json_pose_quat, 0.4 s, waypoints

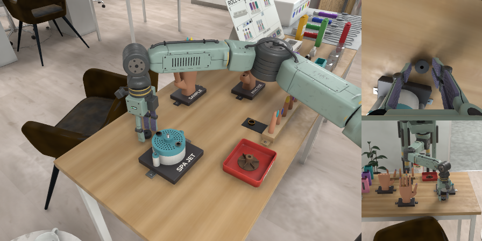R 846 7 26, 0 0 -100, 5 -100 0, 49. Base. Camera 462 513 579, 35 -69 -64, -90 -44 -3
{"arm": {"position": [0.846, 0.007, 0.026], "rotation": [0.002, -1.000, -0.024, 0.000], "gripper": 0.049}, "base": [0.000, 0.000, 0.000]}

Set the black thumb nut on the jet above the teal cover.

{"arm": {"position": [0.846, 0.007, 0.021], "rotation": [0.001, -1.000, -0.024, -0.001], "gripper": 0.009}}
